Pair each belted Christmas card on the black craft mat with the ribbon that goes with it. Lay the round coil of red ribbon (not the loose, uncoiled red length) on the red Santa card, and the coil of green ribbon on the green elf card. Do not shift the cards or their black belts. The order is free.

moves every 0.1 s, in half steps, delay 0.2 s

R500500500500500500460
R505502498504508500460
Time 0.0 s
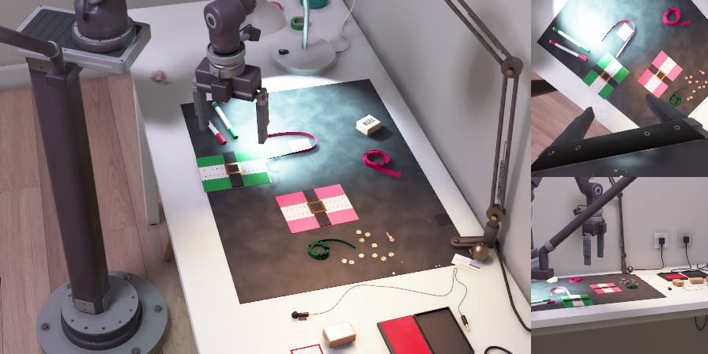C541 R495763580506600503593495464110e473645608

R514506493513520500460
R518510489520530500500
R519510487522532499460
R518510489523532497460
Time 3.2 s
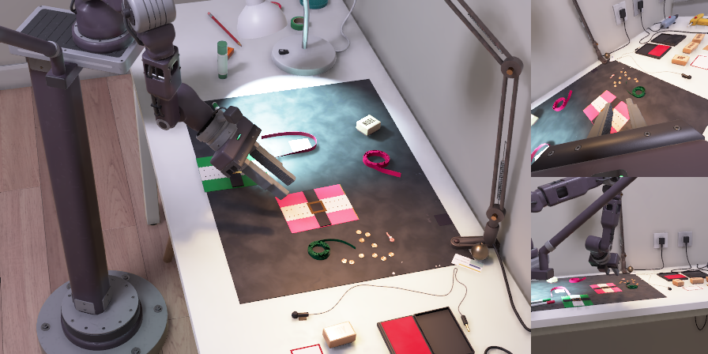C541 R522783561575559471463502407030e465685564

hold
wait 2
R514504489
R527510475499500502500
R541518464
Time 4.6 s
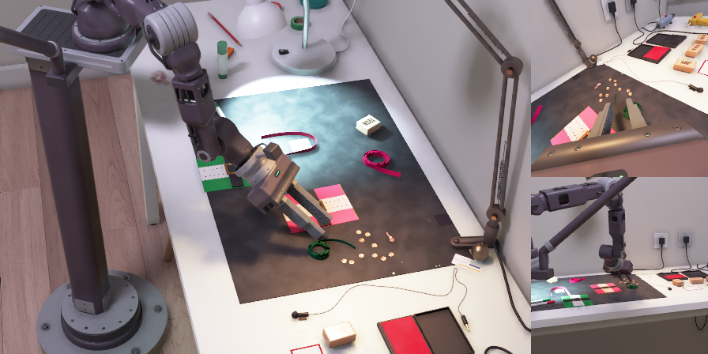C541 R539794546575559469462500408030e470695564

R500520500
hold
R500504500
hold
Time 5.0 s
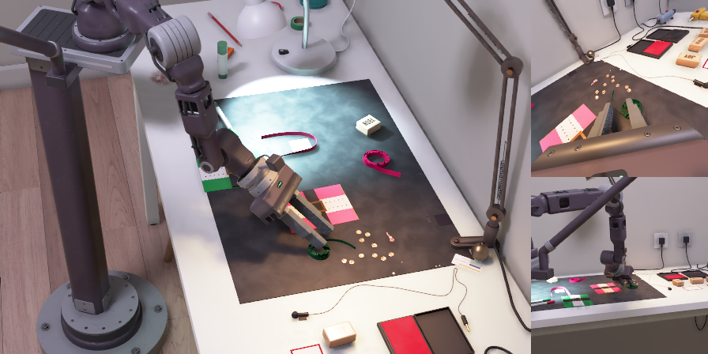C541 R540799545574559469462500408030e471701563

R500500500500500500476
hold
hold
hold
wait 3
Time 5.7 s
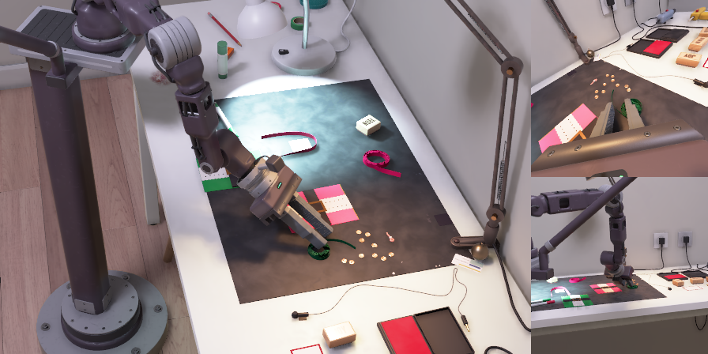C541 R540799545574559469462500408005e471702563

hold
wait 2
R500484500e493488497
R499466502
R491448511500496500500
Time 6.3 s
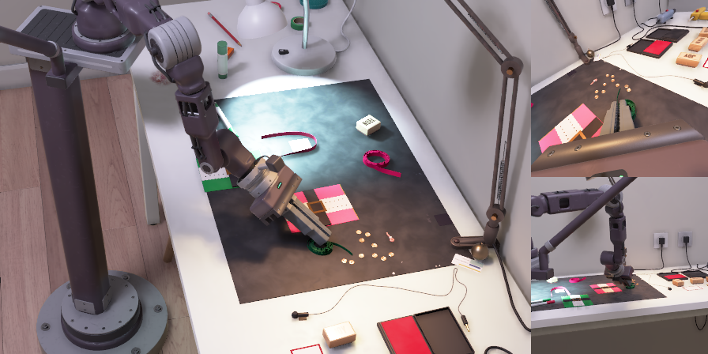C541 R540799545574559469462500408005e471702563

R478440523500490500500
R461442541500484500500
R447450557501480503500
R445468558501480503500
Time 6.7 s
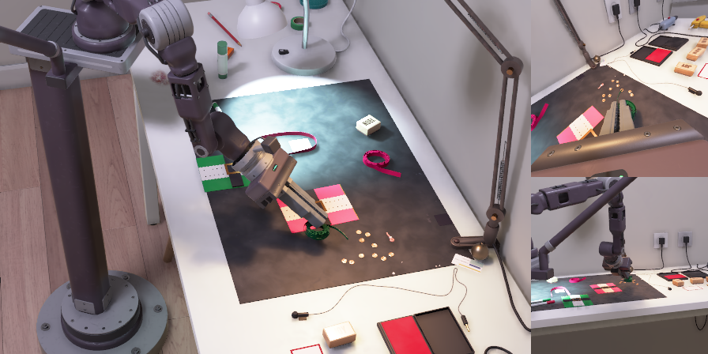C541 R537788549576559472466500406005e468692563

R453480549502484501500
R471492529
hold
hold
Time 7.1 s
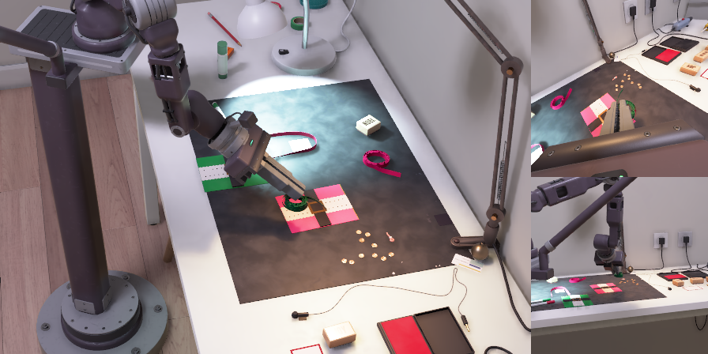C541 R526782560578560482477500403005e462682563

hold
hold
hold
hold
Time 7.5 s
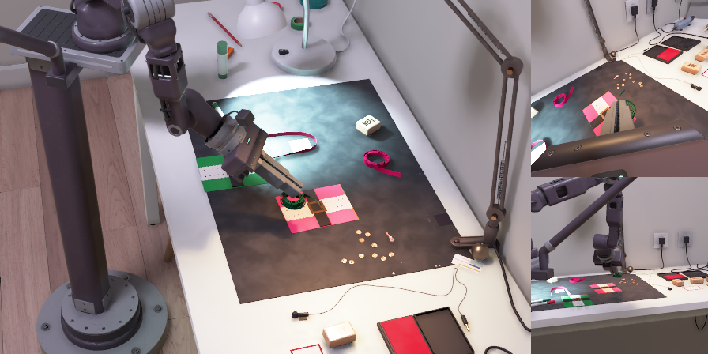C541 R526782560578560482477500403005e461682563

hold
hold
hold
hold
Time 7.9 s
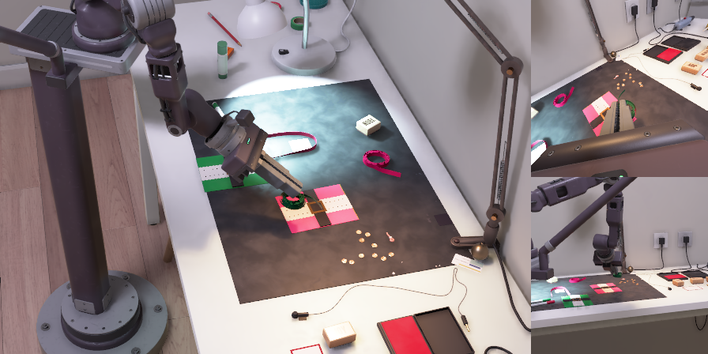C541 R526782560578560482477500403005e461682563

R483498518499496502500e490496498
R465496539499490502500
R445494558499484502500
R433496573501476503500
R426496580500472504500e483494494
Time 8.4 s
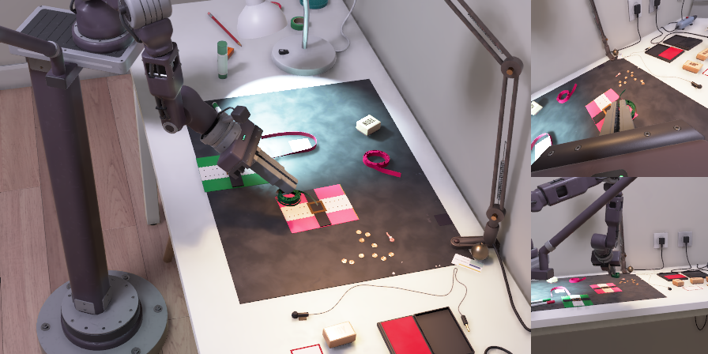C541 R521781565578561485481500402005e459681562

R421498585500468504500e492498498
R421504585500468504500
R421510585503468503500e498522490
R427518581503470503500e507538490
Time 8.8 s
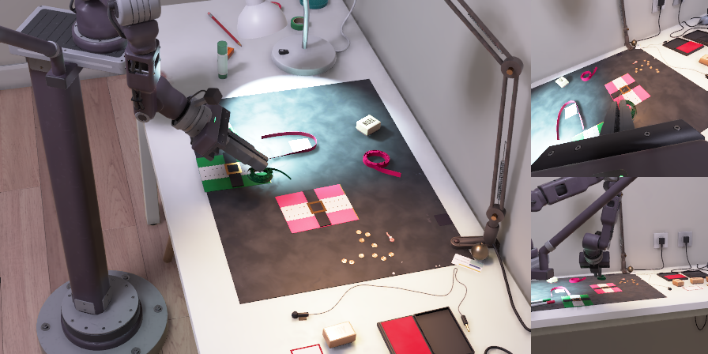C541 R506781581578563500501499400005e456681561

R433528573500474504500
R450542556500482504500
R465552539501488503500
R479554521
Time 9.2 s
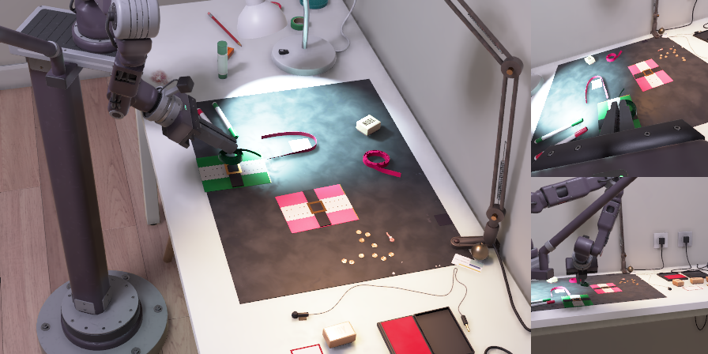C541 R493784595576564513518499402005e456688559

R490548508
R497538501
R500528500500500500516
R500516500
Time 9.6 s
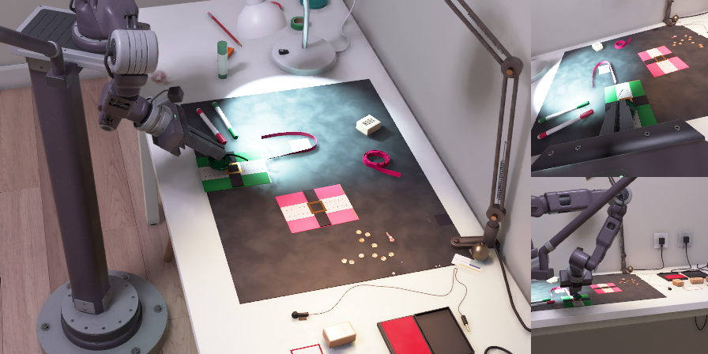C541 R488794600574565517523500403005e455703555

hold
hold
hold
hold
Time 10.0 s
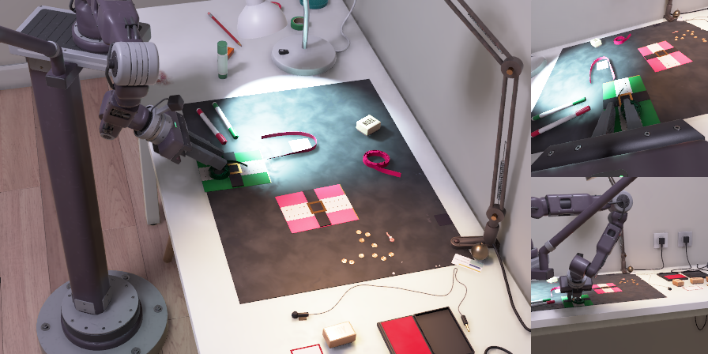C541 R488798600575564517523500403021e455707555

hold
R500478500
R506458501500500500516
R532444502500502500500
R564444501501504498500
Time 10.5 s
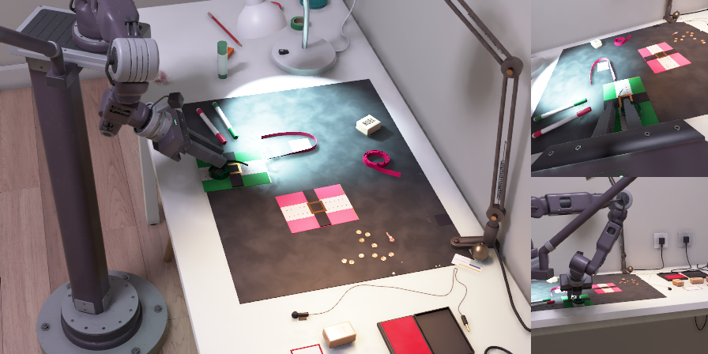C541 R488794600574565517523500403021e455702556

R591456503502508496500
R609476502502510496500
R617490503501512494500
R618498502501514494500
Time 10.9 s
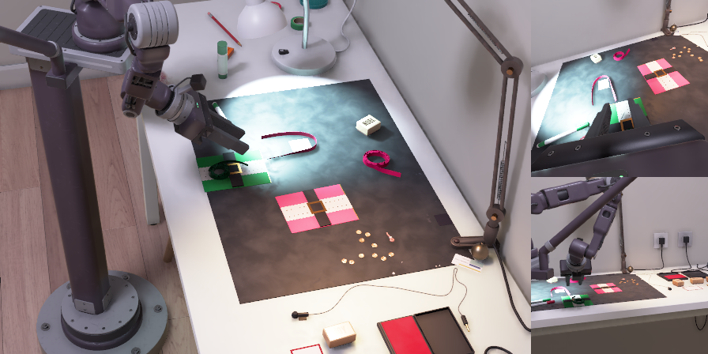C541 R505785601576564514518500402037e467689563

R618504502501514494500e559504540
R620508503501514494500e557510539
R614512502501512494500e552516540
R609514502500512496500e550518539
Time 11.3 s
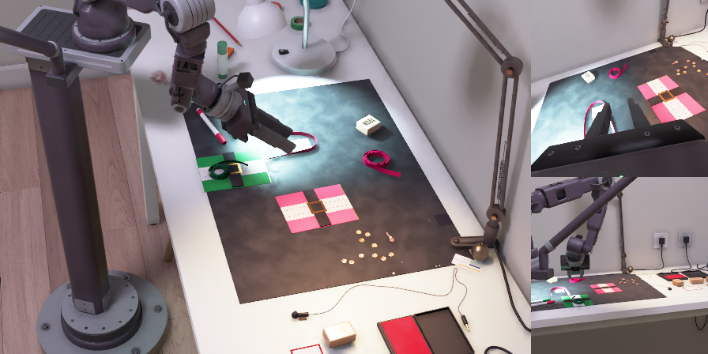C541 R530786601579561507509500400037e479689572

R592514501500510496500
R570512501499506497500
R538506500
R513502500
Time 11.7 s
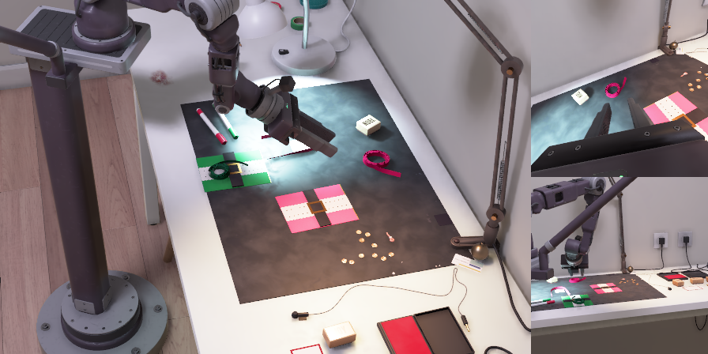C541 R547788602581559503503500400037e486691578

hold
hold
R521506498
R543510498
R563516496
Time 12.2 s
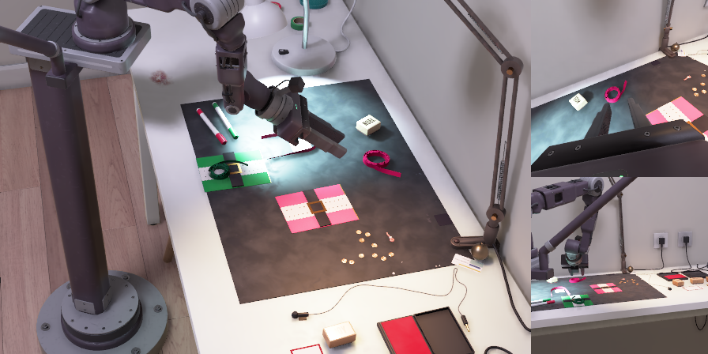C541 R550789602581559502503500400037e488692580

R572518496500502500500
R570518497
R561522497
R543526498
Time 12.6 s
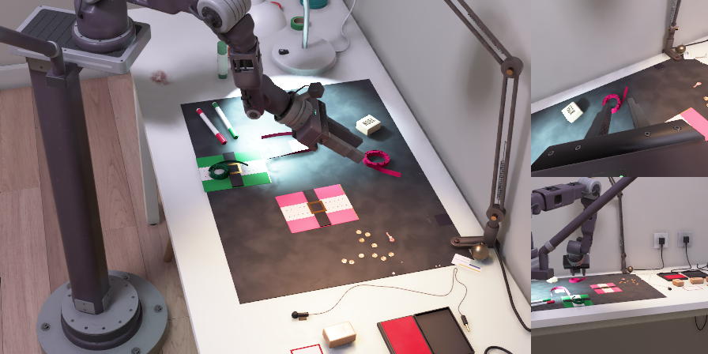C541 R562792601581559502503500400037e492695583

R528530497
R513528500
R504522500e500526496
R498512499
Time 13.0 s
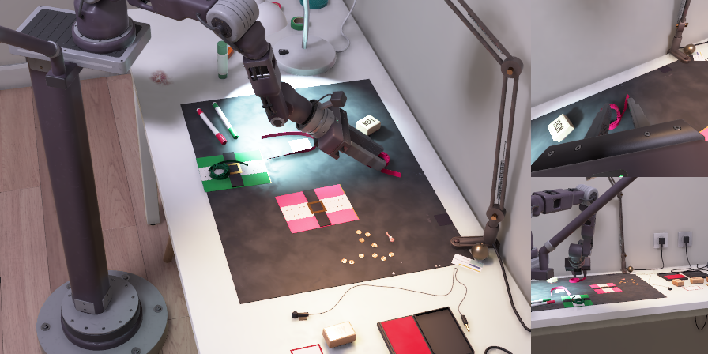C541 R572797601581559502502500400037e495702585

R498504499
hold
R500500500500500500470
R500500500
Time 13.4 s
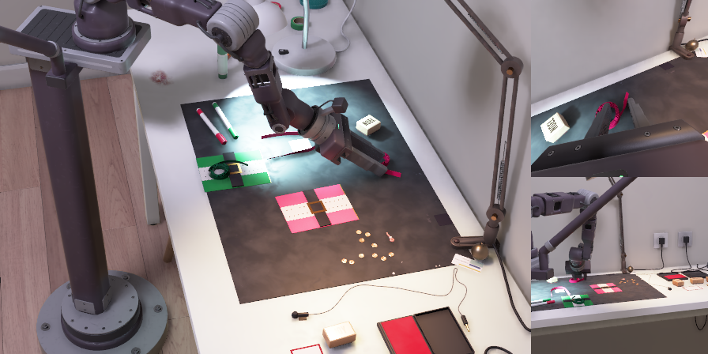C541 R572800601581559502502500400037e495705585

hold
hold
hold
hold
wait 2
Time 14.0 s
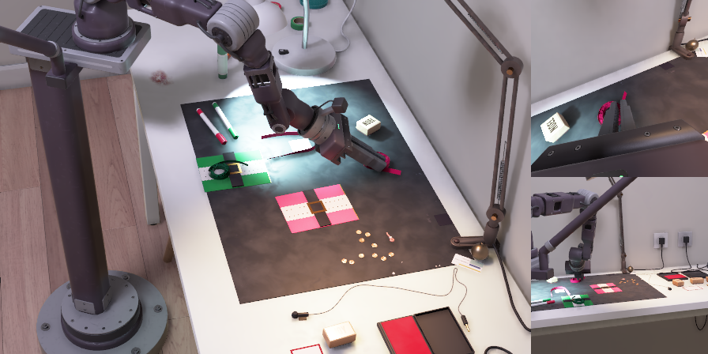C541 R572800601581559502502500400005e495705585

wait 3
R500484500
R499466497
R489448491500504500500
R477440478500508500500
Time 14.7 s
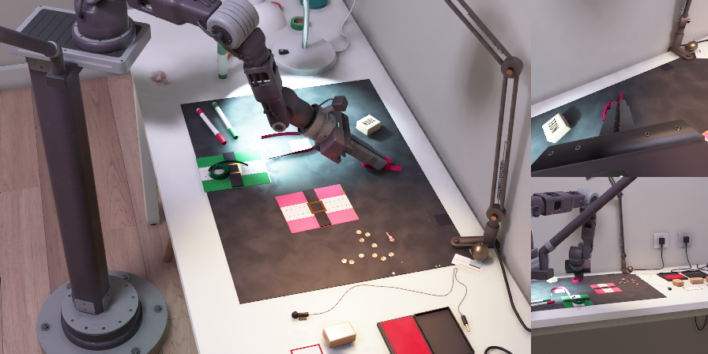C541 R572796601581559502502500400005e495702585

R457442460500512500500
R443450447500514500500
R441466446501514503500
R449480452501510503500
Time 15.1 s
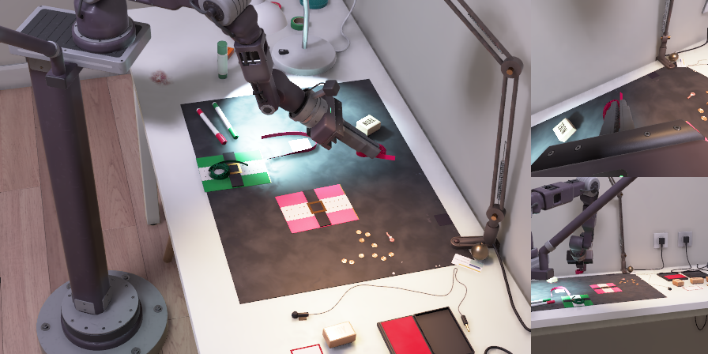C541 R564785594581559496495500400005e490689582

R471492471500506500500
hold
hold
hold
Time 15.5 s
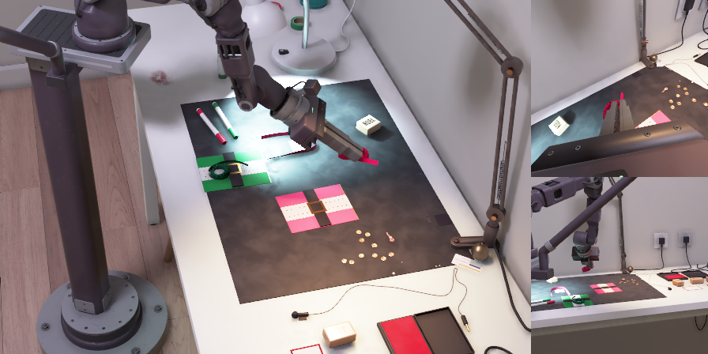C541 R557782587580559492490500401005e486685579

R500500500
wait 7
R483498485500502500500e484498486
R464494468500506500500e473492477
R447492452500512500500e466488473
R436494442499516502500e462486472
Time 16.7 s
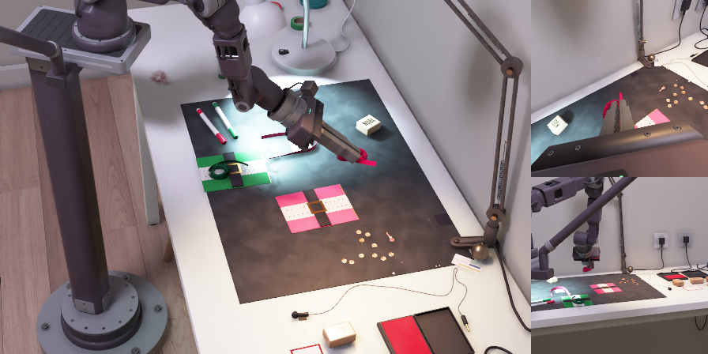C541 R555782585580559491488500401005e485685579

R428500436501518503500e459490470
R425508433501520503500e460498468
R433522440501518503500
R444534450500514500500
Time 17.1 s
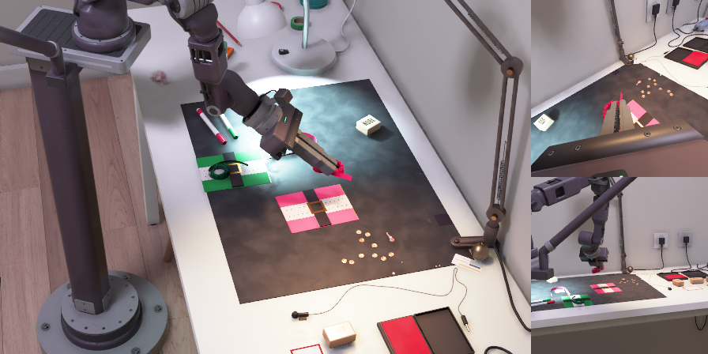C541 R542781573578560482478500403005e477682573

R463544465500510500500
R477552478
R489552491499504502500
R495544496
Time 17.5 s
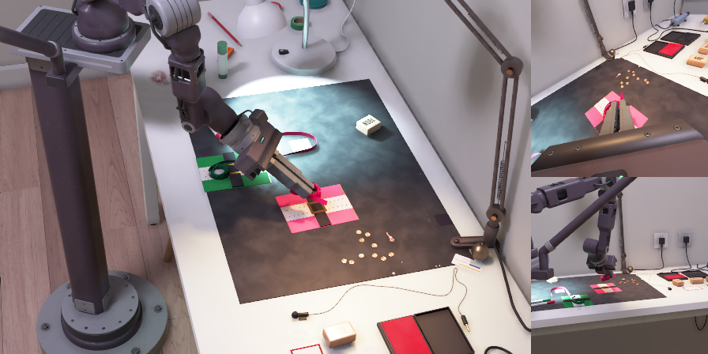C541 R531790564576561475469501405005e471690566

R500534500
R500524500500500500522
R500512500
hold
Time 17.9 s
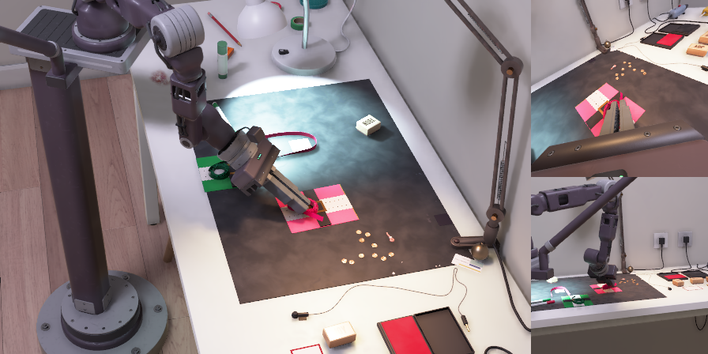C541 R531797563575561474468500405005e473698565

hold
hold
hold
R500484500
R499466502
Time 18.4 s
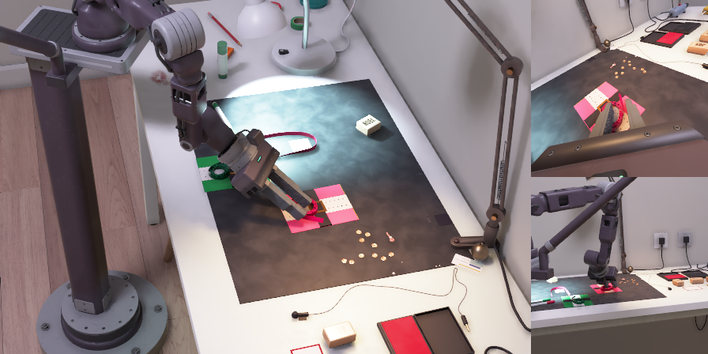C541 R531798563575561474468500405027e473698565

R497444503
R494428504500500500540e481430509
R490420508500500500540e474420512
R483418512500500500540
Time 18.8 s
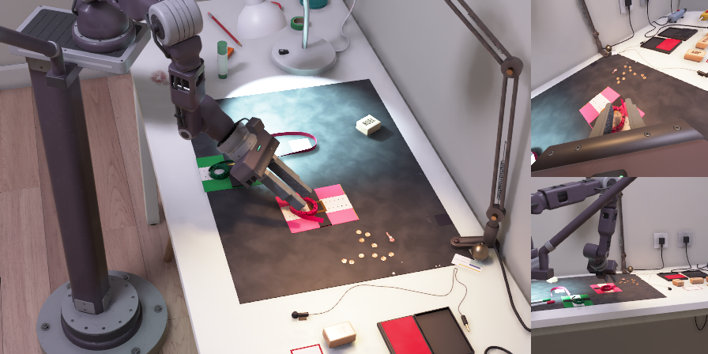C541 R530790564575561474468500405027e472692566

R483430512500500500540
R484446510500498500540
R490470507500498500540
R497490503501500498540
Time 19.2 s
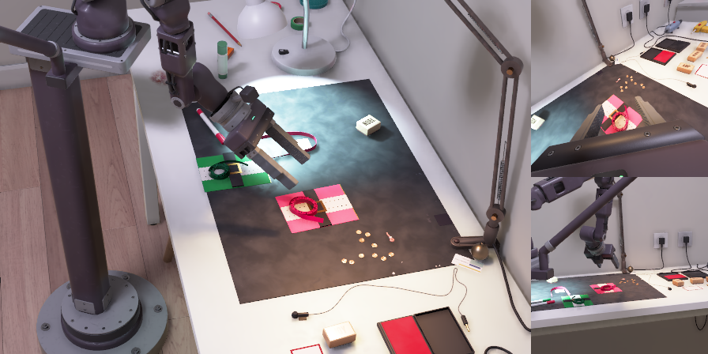C541 R527774566575561474468500405067e467676569

R500500500501500498537
R500500500
hold
hold
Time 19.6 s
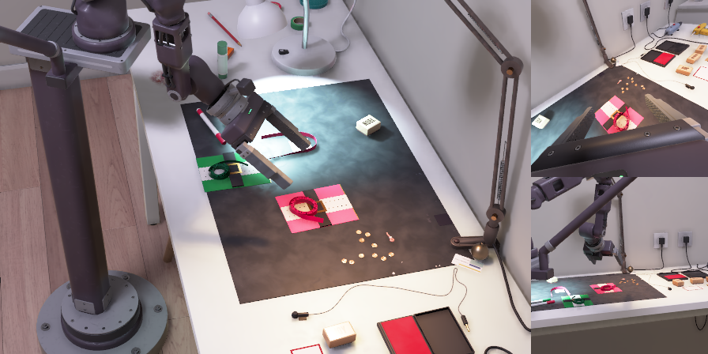C541 R526772567575561475468500405107e465672570

hold
hold
hold
hold
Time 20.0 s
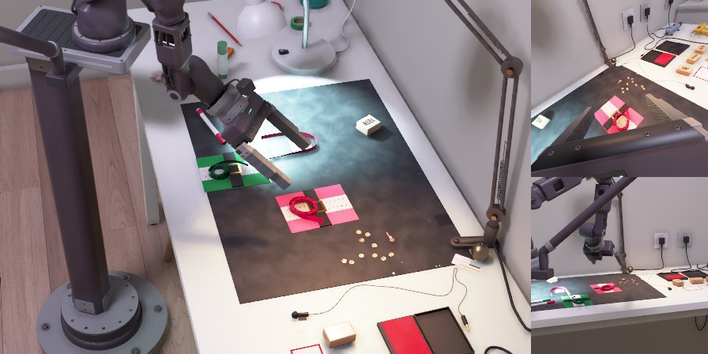C541 R526772567575561475468500405110e465672570

hold
hold
hold
hold
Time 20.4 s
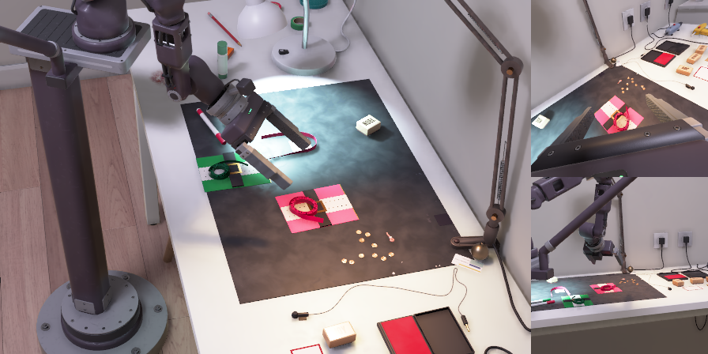C541 R526772567575561475468500405110e465672570

hold
hold
hold
hold
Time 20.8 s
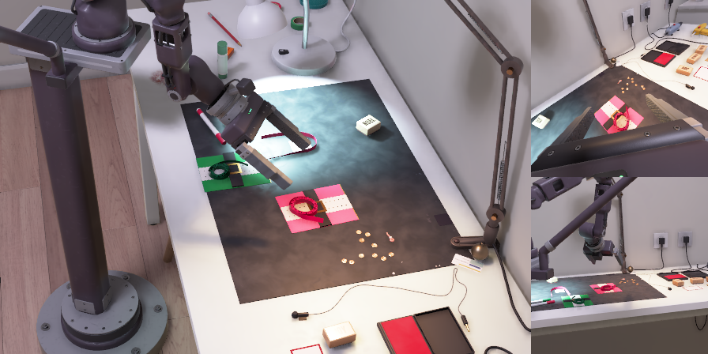C541 R526772567575561475468500405110e465672570

done
